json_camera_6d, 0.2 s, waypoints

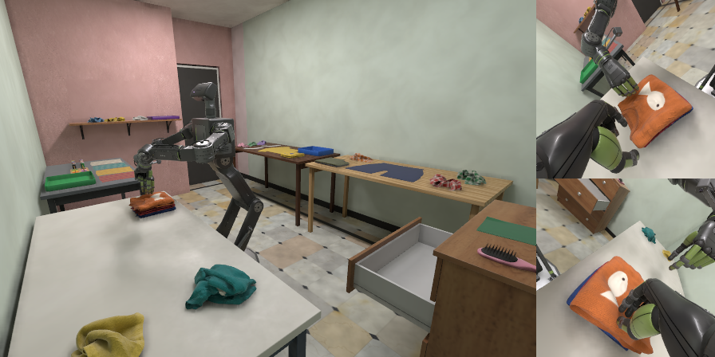R -718 79 1590, -2 98 19, 64 16 -75, 5, tips 15 37 124, 21 58 126, 4 57 125, -12 57 122, -28 60 109. L -647 42 1394, -6 98 20, 59 20 -78, 28, tips 15 -17 124, 15 -77 125, 7 -43 75, -10 -40 66, -21 -39 60. Base. Camera 1370, -2 -96 -27
{"right": {"position": [-0.718, 0.079, 1.590], "rotation": [0.769, -0.103, 0.631, 0.639, 0.160, -0.753], "gripper": 0.005, "thumb": [0.015, 0.037, 0.124], "index": [0.021, 0.058, 0.126], "middle": [0.004, 0.057, 0.125], "ring": [-0.012, 0.057, 0.122], "little": [-0.028, 0.060, 0.109]}, "left": {"position": [-0.647, 0.042, 1.394], "rotation": [0.807, -0.075, 0.586, 0.588, 0.196, -0.784], "gripper": 0.028, "thumb": [0.015, -0.017, 0.124], "index": [0.015, -0.077, 0.125], "middle": [0.007, -0.043, 0.075], "ring": [-0.010, -0.040, 0.066], "little": [-0.021, -0.039, 0.060]}, "base": [0.000, 0.000, 0.000]}

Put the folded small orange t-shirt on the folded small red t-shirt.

{"right": {"position": [-0.713, 0.099, 1.601], "rotation": [0.769, -0.109, 0.630, 0.639, 0.159, -0.752], "gripper": 0.006, "thumb": [0.015, 0.036, 0.124], "index": [0.021, 0.058, 0.126], "middle": [0.004, 0.056, 0.125], "ring": [-0.012, 0.057, 0.122], "little": [-0.028, 0.060, 0.109]}, "left": {"position": [-0.648, 0.042, 1.394], "rotation": [0.807, -0.075, 0.586, 0.588, 0.196, -0.785], "gripper": 0.028, "thumb": [0.015, -0.016, 0.124], "index": [0.015, -0.076, 0.125], "middle": [0.007, -0.043, 0.075], "ring": [-0.010, -0.040, 0.065], "little": [-0.021, -0.039, 0.060]}, "base": [0.000, 0.000, 0.001]}
